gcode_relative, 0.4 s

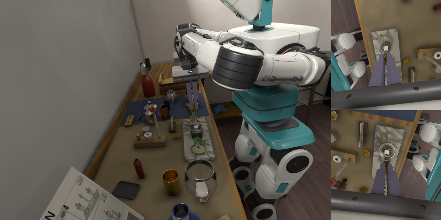R 329 -138 1065, 4 26 -97, -99 12 -1, 6. L 359 77 1063, 0 0 -100, 99 -14 0, 6. Base. Camera 477 752 1430, 0 -88 -47, -98 9 -16

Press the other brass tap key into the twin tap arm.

T1 G91 G1 X0.4 Y-1.1 Z8.2 A-0.1 B0.3 C0.0 S0.5
T2 G91 G1 X0.0 Y0.0 Z0.0 A0.0 B0.0 C0.0 S0.0
